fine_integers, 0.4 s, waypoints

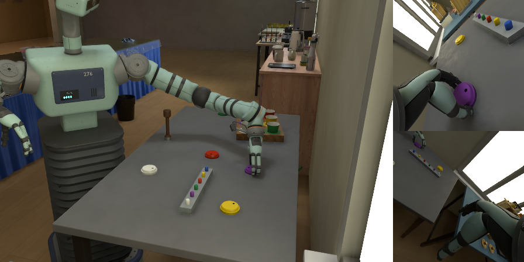R 510 -237 215, 0 0 -100, 82 57 0, 81, tips 13 -10 103, 18 89 104, 3 90 105. L 575 495 12, 0 0 -100, -91 41 0, 52, tips 12 -8 104, 20 -73 105, 5 -72 105. Base. Camera 1475 -204 575, -83 43 -35, 46 89 0
51034,-23730,21451,14638,27781,32,8060,1269,-1044,10327,1782,8906,10425,340,8967,10526,57510,49457,1175,-17064,26358,0,5178,1243,-820,10439,2008,-7313,10537,498,-7203,10479,0,0,0

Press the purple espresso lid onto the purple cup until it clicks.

51092,-23680,21442,14635,27779,19,8060,1258,-1031,10331,1785,8896,10429,337,8961,10529,56757,49983,5134,-17083,26374,28,3709,1405,-2590,10244,1921,-6467,10534,502,-6458,10391,-2,-4,-4
